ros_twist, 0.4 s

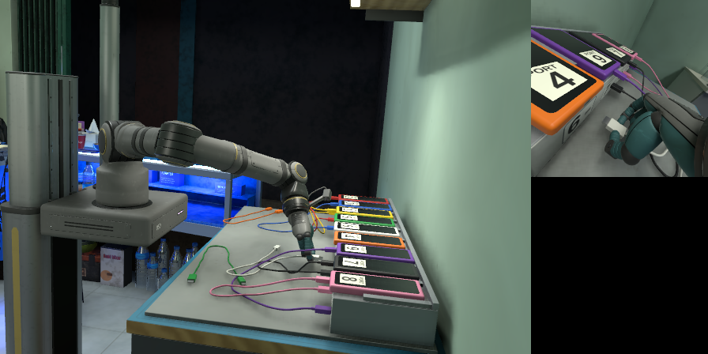R 561 -67 878, 34 -1 -94, -2 -100 1, 6, tips 15 26 90, 15 50 92, 5 38 53. Base. Camera 618 -1150 1250, -16 97 -17, 98 17 6

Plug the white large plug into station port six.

twist: {linear: {x: 0.047, y: 0.002, z: 0.002}, angular: {x: 0.00, y: 0.00, z: 0.14}}
gripper: {position: 0.000}
thumb: {thumb_x: 0.000, thumb_y: 0.000, thumb_z: 0.000}
index: {index_x: 0.000, index_y: 0.000, index_z: 0.000}
middle: {middle_x: 0.000, middle_y: 0.000, middle_z: 0.003}
cmd_vel: {linear: {x: 0.000, y: 0.000}, angular: {z: 0.000}}
